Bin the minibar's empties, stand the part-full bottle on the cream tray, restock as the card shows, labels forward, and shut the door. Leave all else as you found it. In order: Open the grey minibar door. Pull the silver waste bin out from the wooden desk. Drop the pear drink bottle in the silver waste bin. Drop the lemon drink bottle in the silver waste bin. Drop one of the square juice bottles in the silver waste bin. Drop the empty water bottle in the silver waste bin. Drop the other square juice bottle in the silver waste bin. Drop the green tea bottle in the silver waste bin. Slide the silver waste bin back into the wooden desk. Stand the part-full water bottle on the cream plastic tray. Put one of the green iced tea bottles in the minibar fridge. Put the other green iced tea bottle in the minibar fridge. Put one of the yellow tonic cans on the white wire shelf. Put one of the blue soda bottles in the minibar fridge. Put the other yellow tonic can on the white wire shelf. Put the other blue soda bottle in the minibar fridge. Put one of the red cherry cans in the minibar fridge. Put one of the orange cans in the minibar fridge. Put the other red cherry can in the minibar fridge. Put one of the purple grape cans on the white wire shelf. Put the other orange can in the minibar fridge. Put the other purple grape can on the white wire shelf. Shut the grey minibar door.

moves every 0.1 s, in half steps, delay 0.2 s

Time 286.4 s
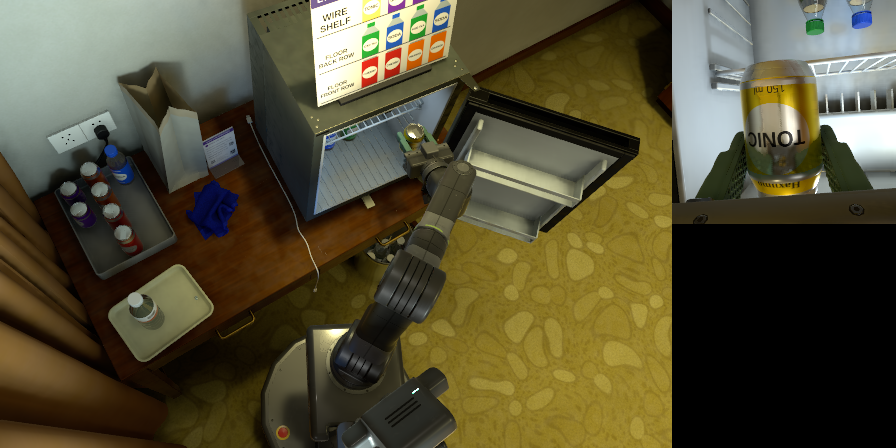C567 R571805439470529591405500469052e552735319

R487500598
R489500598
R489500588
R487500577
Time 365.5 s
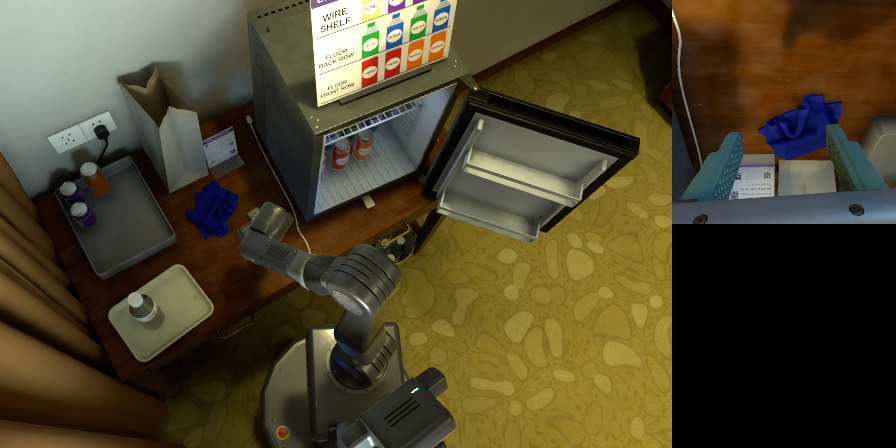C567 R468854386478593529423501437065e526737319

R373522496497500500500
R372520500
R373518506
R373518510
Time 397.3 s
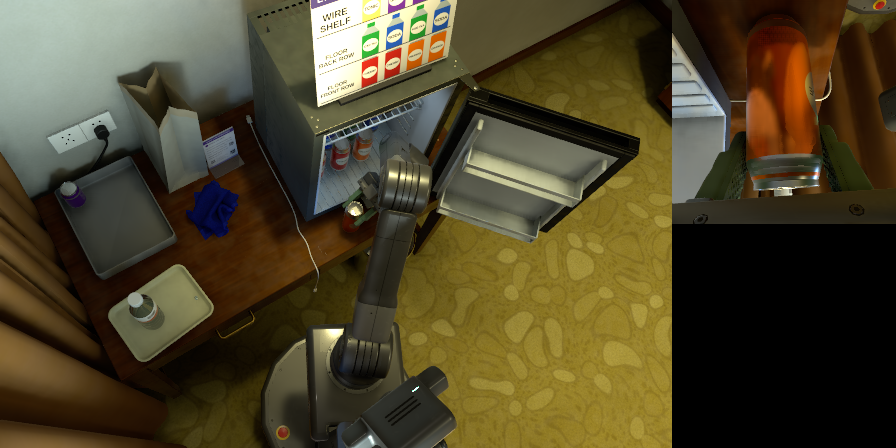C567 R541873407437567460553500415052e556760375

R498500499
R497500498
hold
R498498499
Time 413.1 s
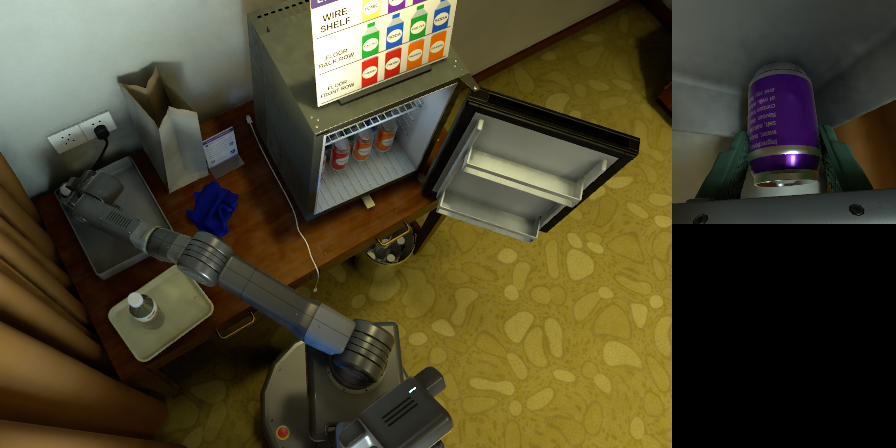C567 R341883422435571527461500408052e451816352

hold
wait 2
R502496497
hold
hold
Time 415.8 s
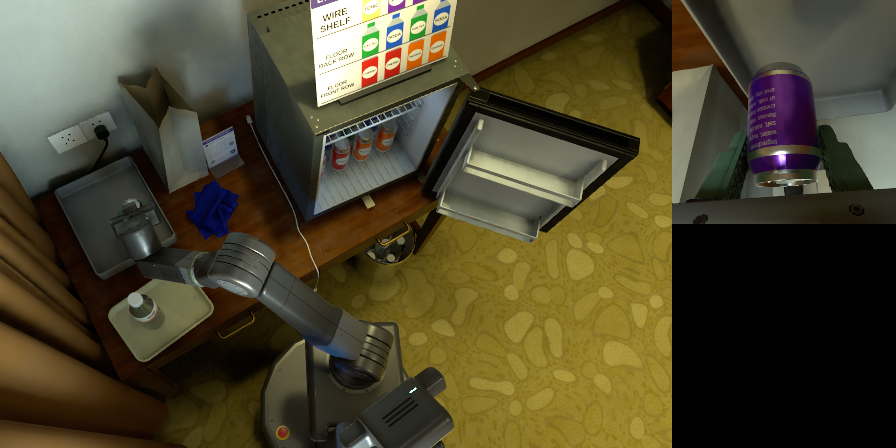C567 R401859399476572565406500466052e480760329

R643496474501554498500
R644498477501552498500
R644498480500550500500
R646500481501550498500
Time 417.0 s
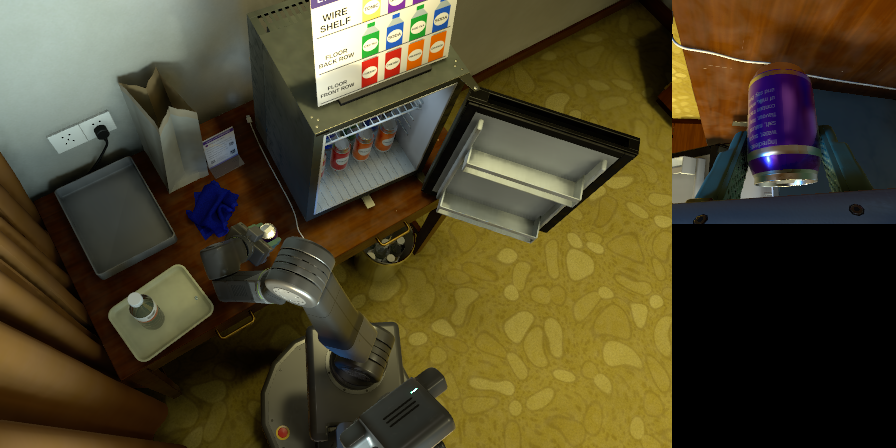C567 R493859385549570552428500569052e507743324

R602534546497518500500
R574542565
R549552569499498502500
R535560562499494502500
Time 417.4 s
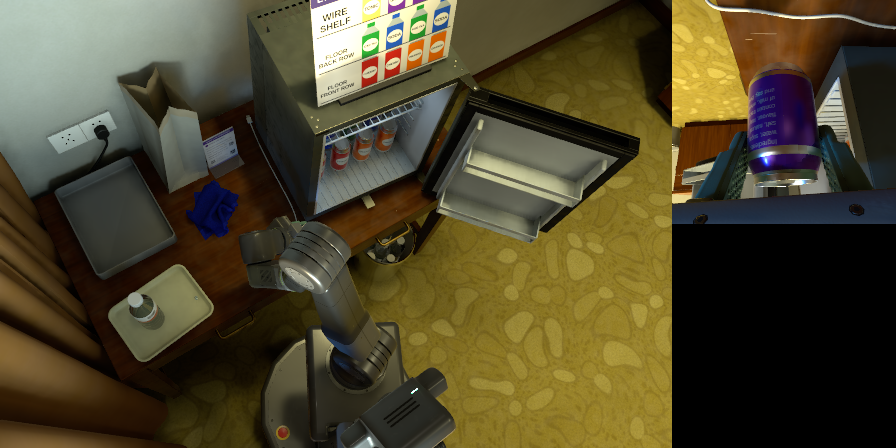C567 R517865392558570542442500581052e510745336

R521564539
R509564519
R501550506
R500530500
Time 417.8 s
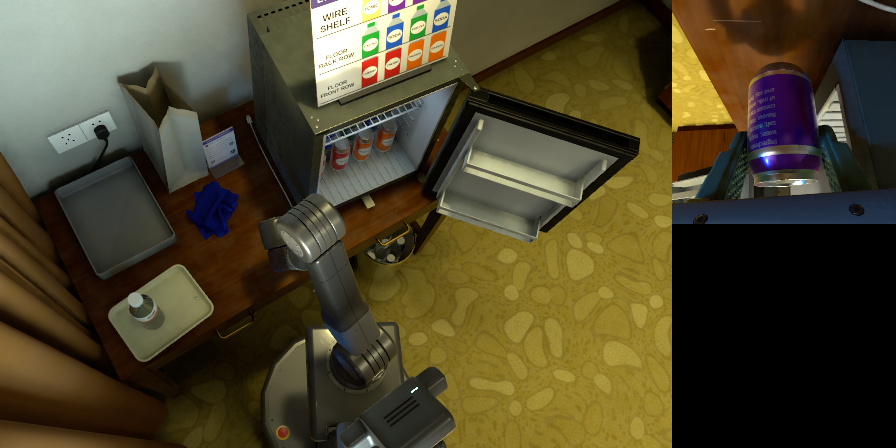C567 R523878403556571543440500580052e506753351

R501512498
hold
hold
hold
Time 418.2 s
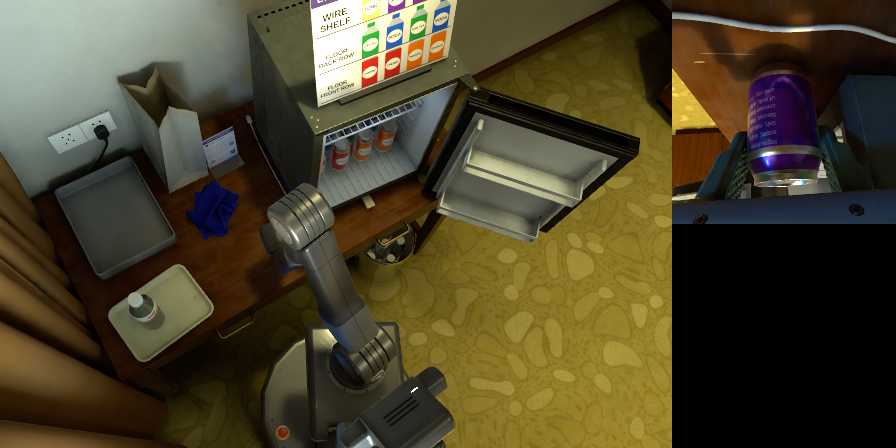C567 R523884403556571543440500580052e504756355

hold
hold
R501500498
hold
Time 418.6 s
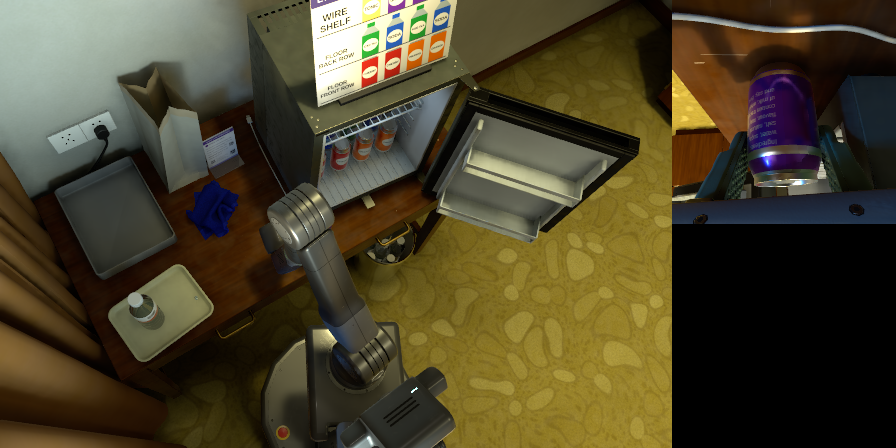C567 R523884403556571543440500580052e504756355

hold
hold
R501498498500498500513
hold
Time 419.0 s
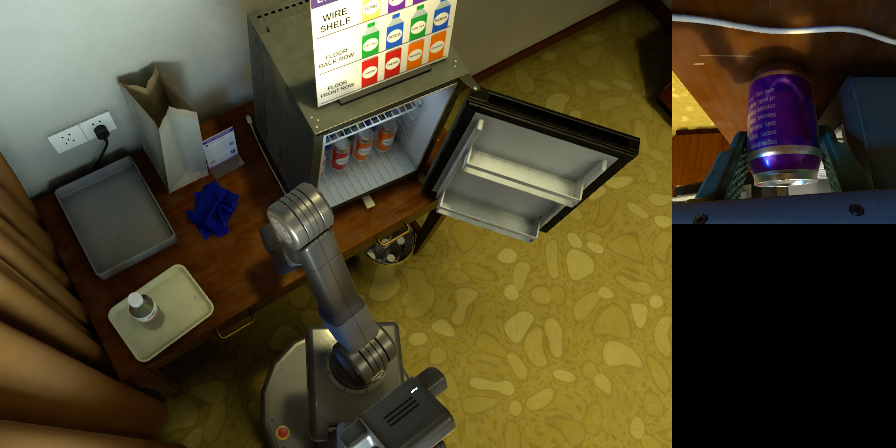C567 R523884403556571543440500580052e503756355

hold
hold
hold
hold
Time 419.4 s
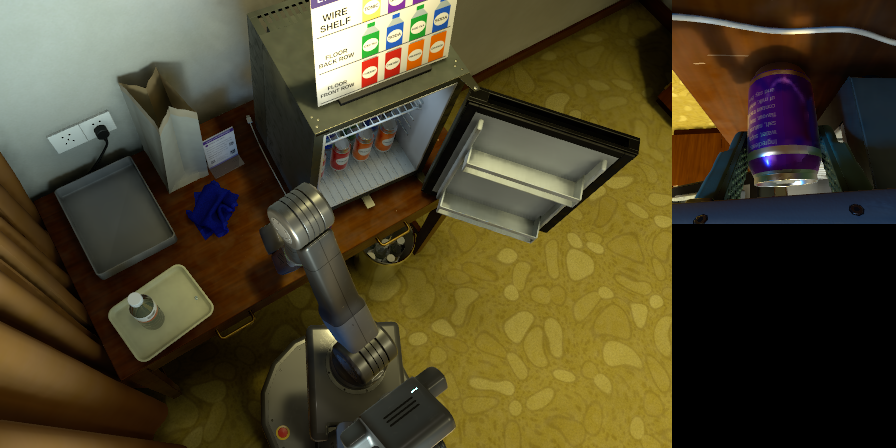C567 R523884403556571543439500579065e504756355

hold
hold
R486480488
R473462476499500502500
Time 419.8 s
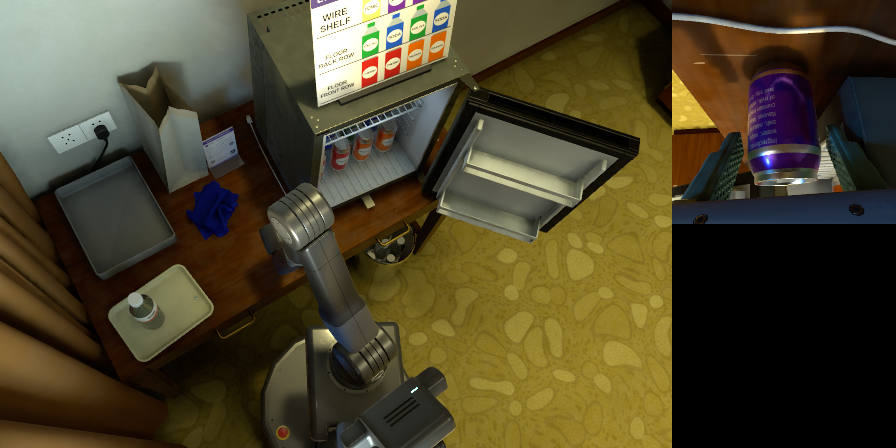C567 R523884403556571543439500579065e504756355

R471460472495492507500
R481470479488482514500
R491480491479470522500
R500486500470460528500
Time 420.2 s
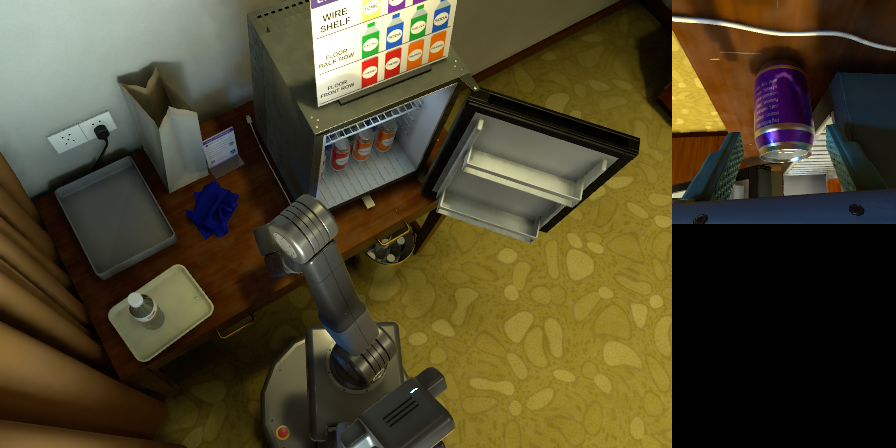C567 R517877398549575543434500575065e508749344

R501482506470460525500
R497476505473462520500
R494474505478462514500
R498474503481462509500
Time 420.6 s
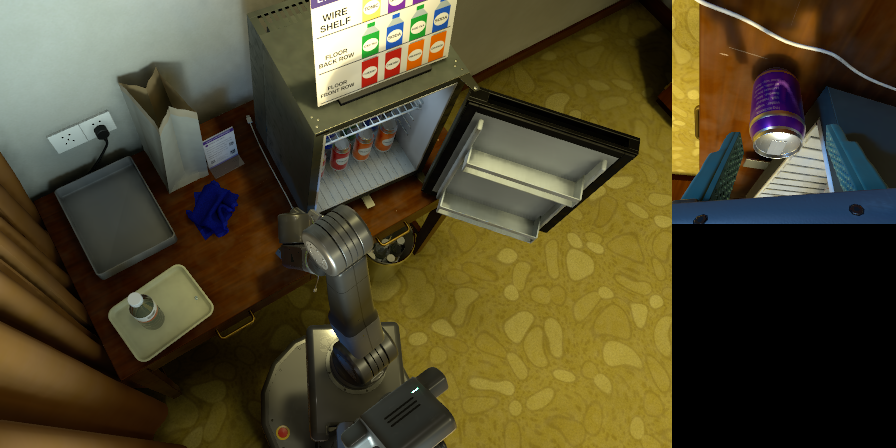C567 R517873399523591536415500553065e523741336

R504474501484460506500
R510472500487456505500
R514472500489452502500
R520472499493450500500
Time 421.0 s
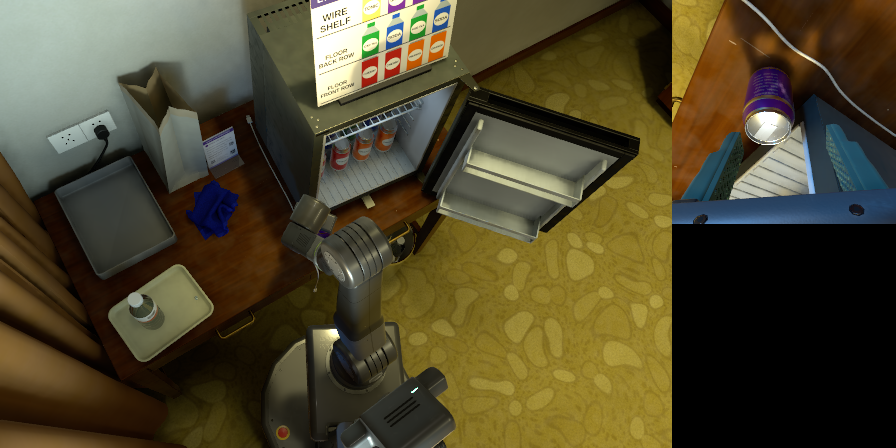C567 R517867400507595529403499526065e530738329

R523472499496446499500
R524470497496444499500
R526472499498442499500
R526476499501442498500
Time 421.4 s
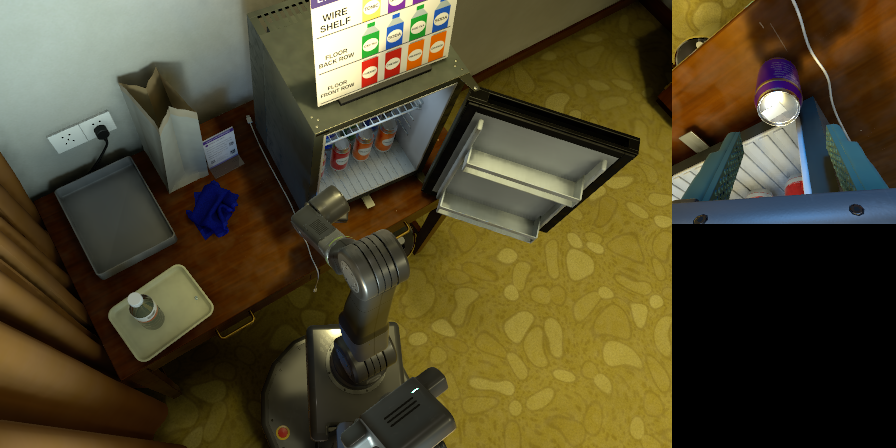C567 R522861400496597526401499487065e537736323

R524480500504442501500
R522484503506442502500
R520490507509444504500
R515498506510446507500
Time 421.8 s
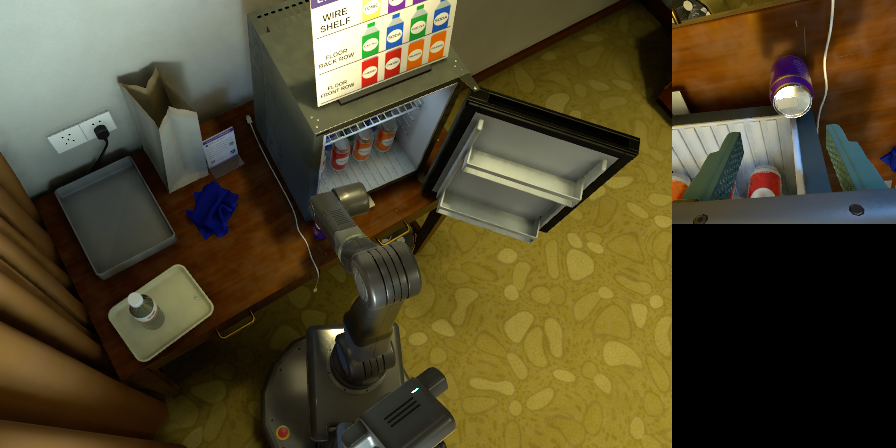C567 R527856400484596524416499446065e541736319

R513504506510450510500
R511506508511450513500
R510510510511450515500
R507516510511450520500
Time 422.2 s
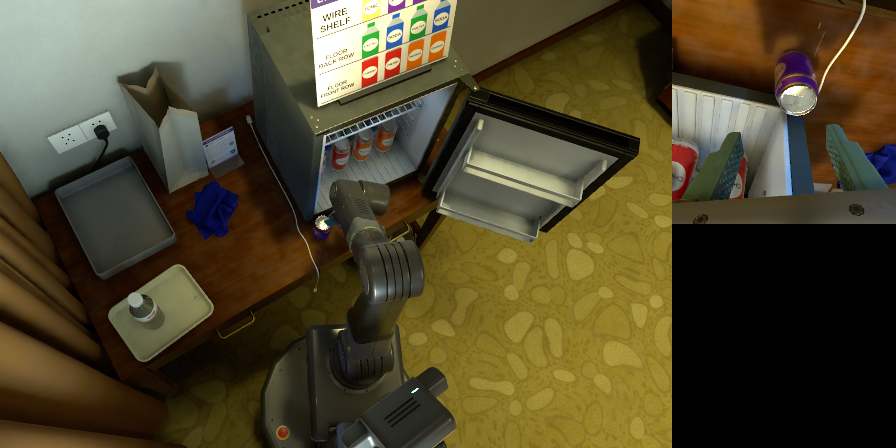C567 R530857402468592522442499419065e543736323

R504524512511446525500
R502530514511444533500
R501534516508442537500
R502538514505440541500
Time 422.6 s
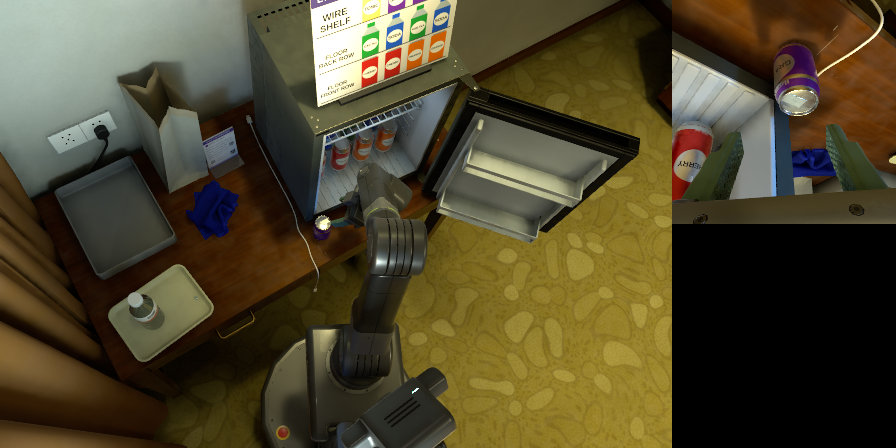C567 R531862404444582512478499402065e548740340

R504540512500440542500
R505540511494440543500
R504538508491442540500
R505534506489446536500
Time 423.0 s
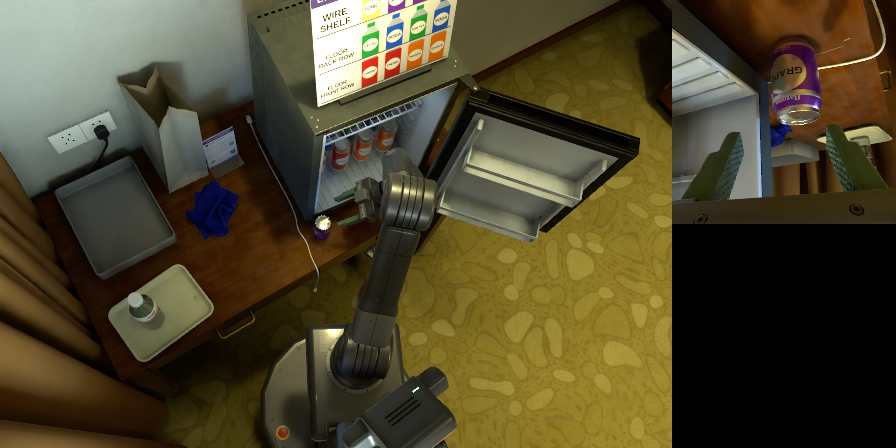C567 R532870408423561481523499403065e557756370

R505524503489460526500
R504516501491474516500
R501506498494486508500
hold
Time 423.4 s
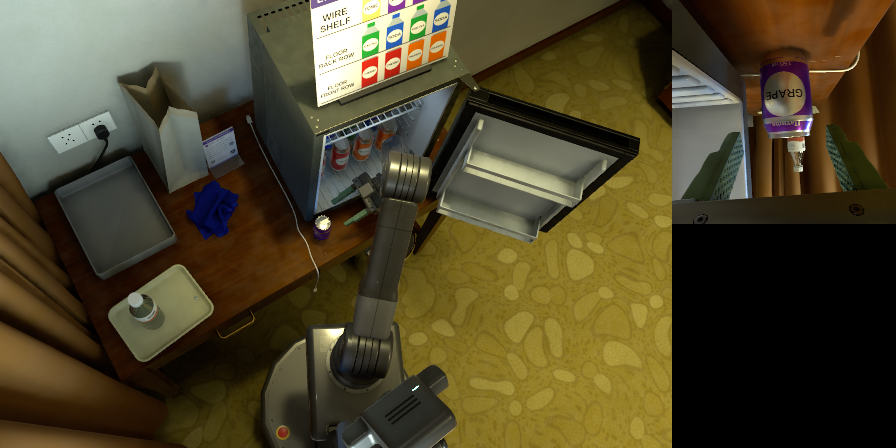C567 R533876409422542453552500414065e559773388

hold
hold
hold
hold
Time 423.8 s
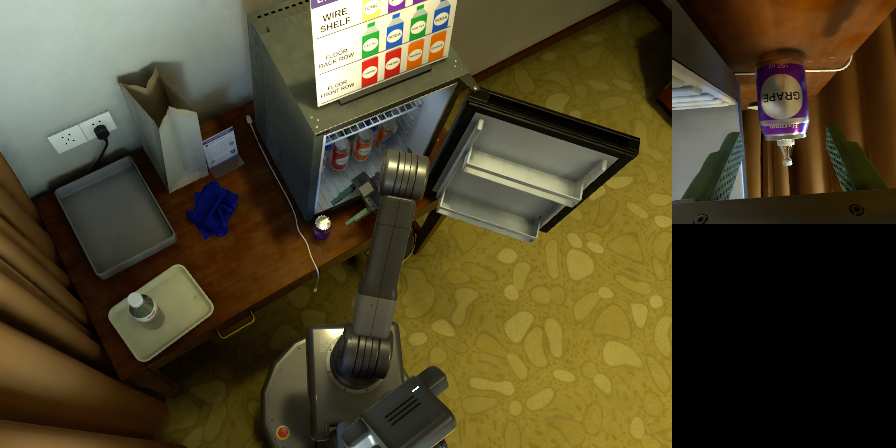C567 R533876409423540451554500416065e559775389

hold
R497498498
hold
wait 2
R482508487
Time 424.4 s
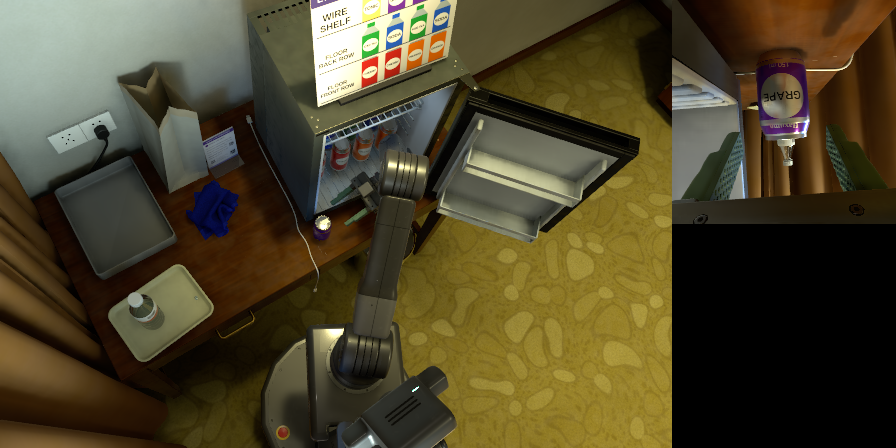C567 R533876409423540451553500415065e559774389

R463518476503500500500
R452524468
R448526466500500500500
R453524469
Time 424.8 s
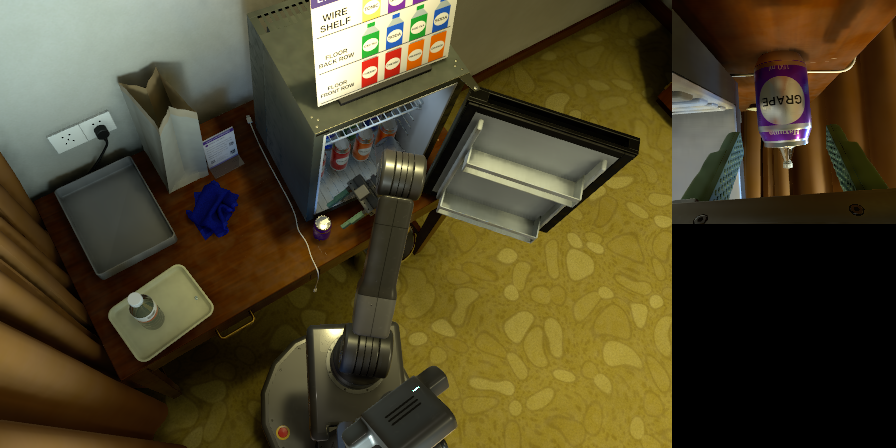C567 R528879406423541451553500416065e555774389

R463518476
R480510486
hold
R498500496
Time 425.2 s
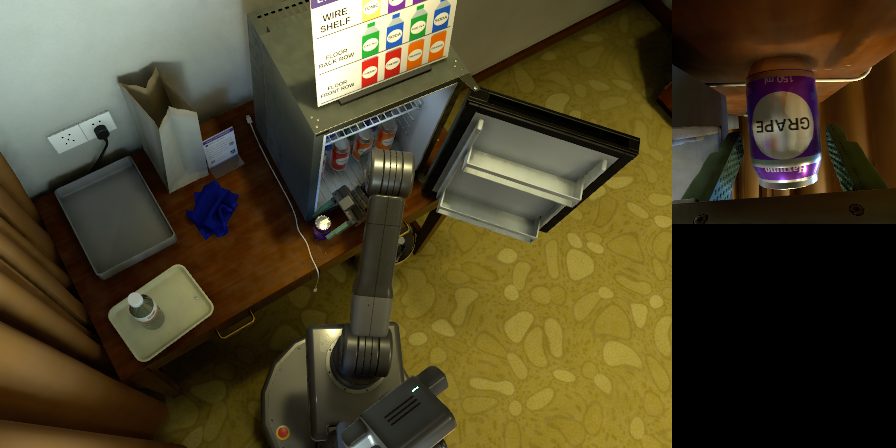C567 R519884400423540451554500416065e551775390

hold
R498500496500498500481
hold
hold
hold
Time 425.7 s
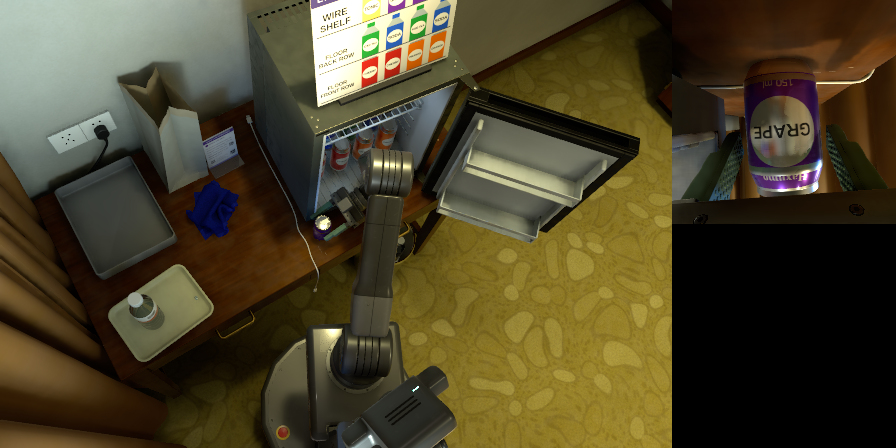C567 R519884400422540451553500415065e551775390

hold
hold
R500498500500500500493
R500498500501500498504
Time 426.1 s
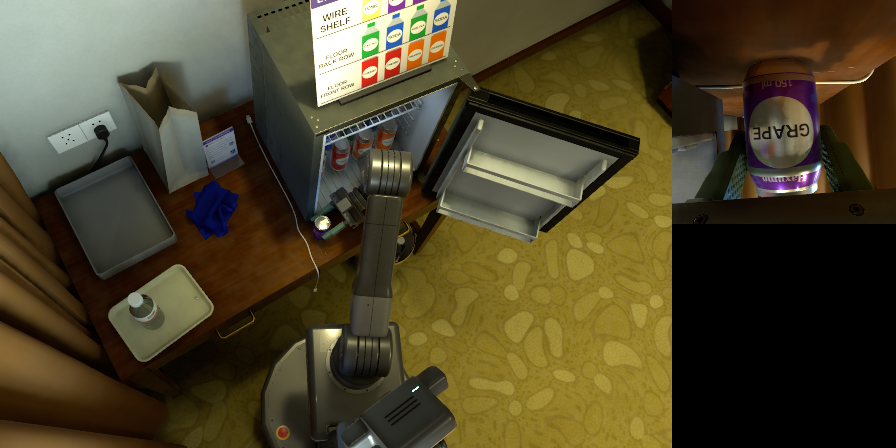C567 R518884400423540451554500416052e550775390

R500498497
hold
hold
hold
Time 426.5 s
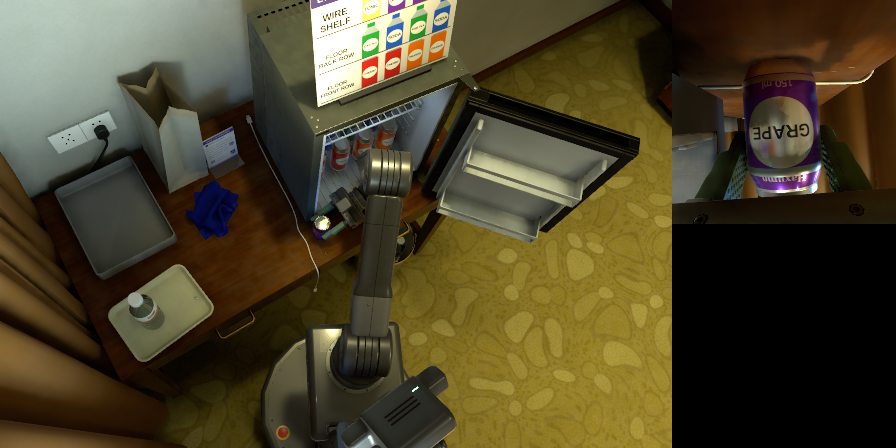C567 R518884400423541451554500416052e550775390

hold
hold
R501472498
R504446498500504500500
R520432489500518500500
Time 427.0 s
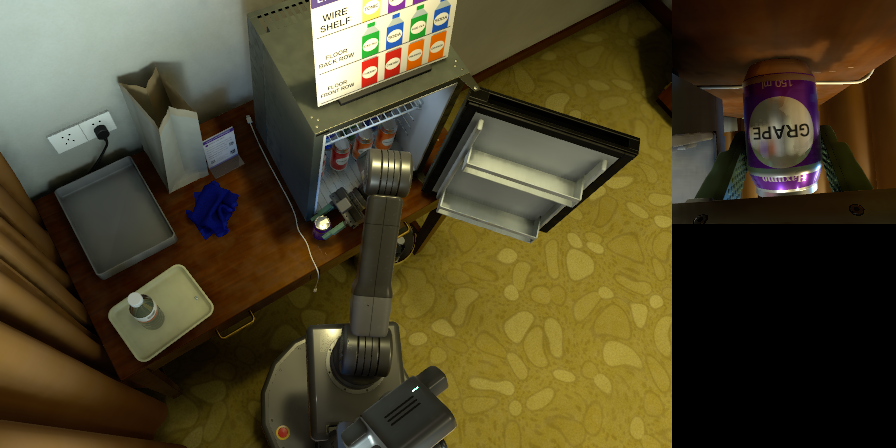C567 R518882400423541451554500416052e550773389

R538428481500536500500
R560420474500554500500
R575414470501566498500
R581410476501570498500
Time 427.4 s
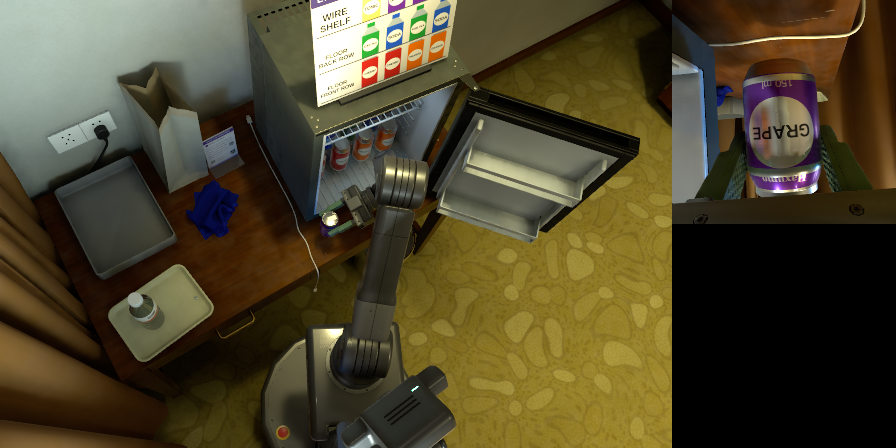C567 R526866397413541472531500405052e559758373

R579406492498572499500
R575402519498572499500
R569398541500570500500
R561398563502566501500
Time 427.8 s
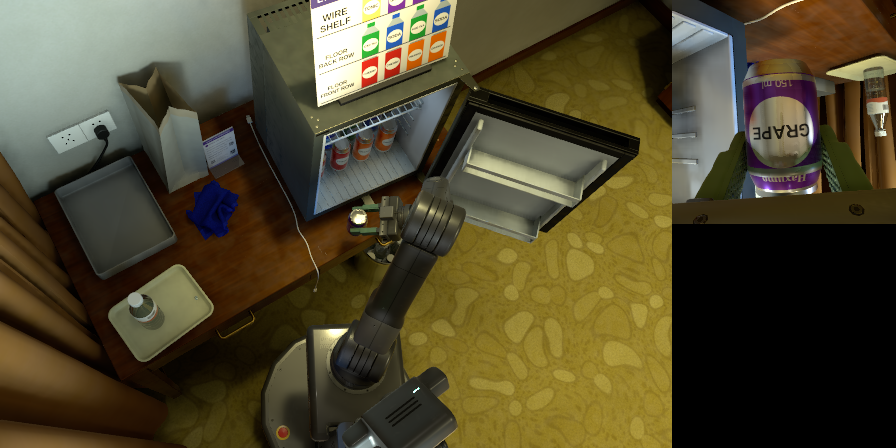C567 R544846396412543521477500403052e564742341

R554400580502562501500
R547404592502556501500
R544406597502554501500
R540412595502550501500
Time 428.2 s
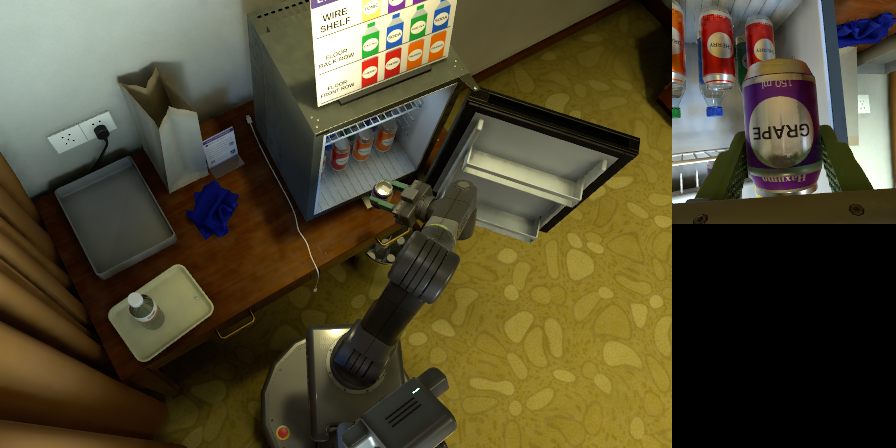C567 R556825412431542559435500424052e555736321

R537418585503546502500
R529436567502536501500
R518456544503524500500
R508478523503512500500
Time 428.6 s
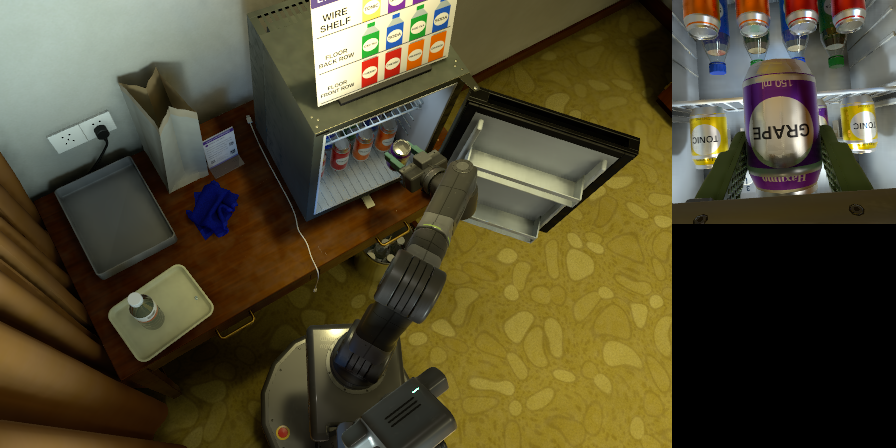C567 R565808429453541578414499449052e550735314

hold
hold
R497500500
R495500504
R485502524
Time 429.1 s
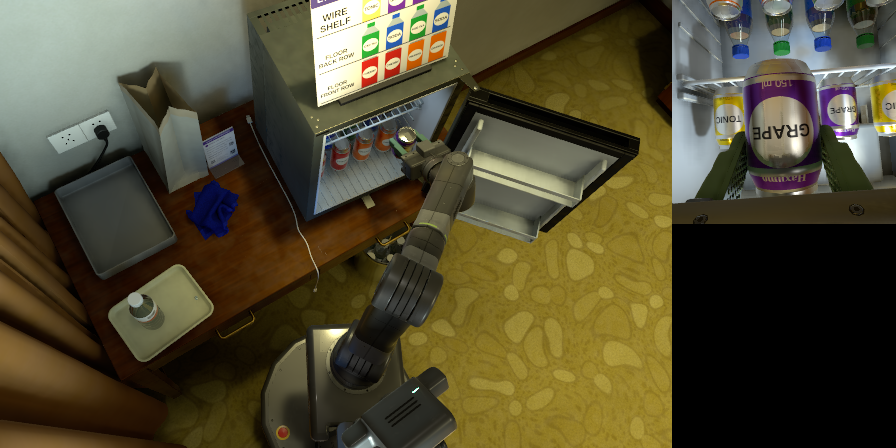C567 R566805432458540581411500454052e549735313

R471504551
R459506579
R452506591
R452506588
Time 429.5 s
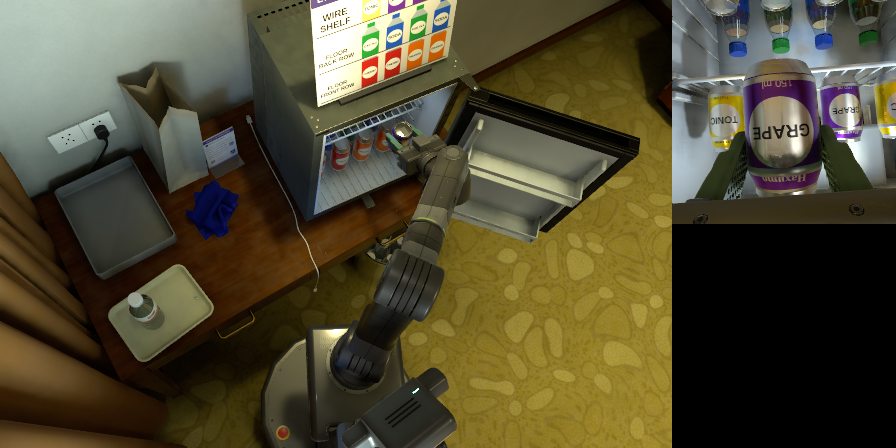C567 R562806440458540581411500454052e551736320

R456504579
R461500568
R467500557
R477504540
